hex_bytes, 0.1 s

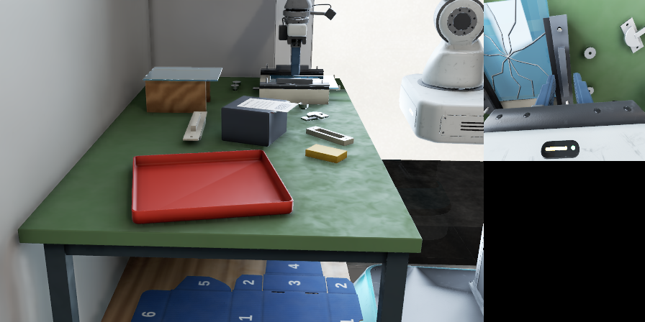R 142 310 1553, 0 100 -1, -5 -1 -100, 29. Base. Camera 402, 0 34 94, 100 0 0

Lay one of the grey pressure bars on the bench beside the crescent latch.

80080285D800800800BBB800800800
